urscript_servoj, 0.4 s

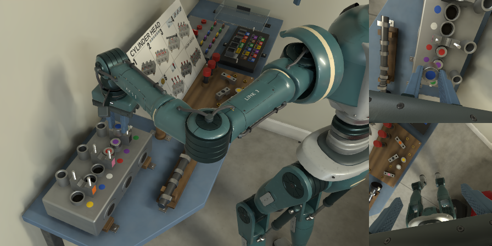R joints 120 32 -87 112 -59 97 -98, 342 -86 416, 0 0 -100, 0 -100 0, 110. L joints 96 111 -97 98 88 -89 -63, 248 610 213, 0 -1 -100, 77 64 0, 28. Torso joints 476. Base. Camera -415 815 942, 59 -37 -72, -47 -88 7
servoj([2.0931, 0.5644, -1.5240, 1.9592, -1.0351, 1.6920, -1.7018]) # right
rq_move(0) # right
servoj([1.6738, 1.9307, -1.6932, 1.7089, 1.5361, -1.5525, -1.0968]) # left
rq_move(189) # left
set_torso([0.476])
set_base([0.000, 0.000, 0.0000])

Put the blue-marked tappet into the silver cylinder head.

servoj([2.0932, 0.5646, -1.5239, 1.9583, -1.0348, 1.6928, -1.7026]) # right
servoj([1.6577, 1.9420, -1.6951, 1.4064, 1.5446, -1.5246, -1.4105]) # left
rq_move(252) # left
set_base([0.000, 0.000, 0.0001])
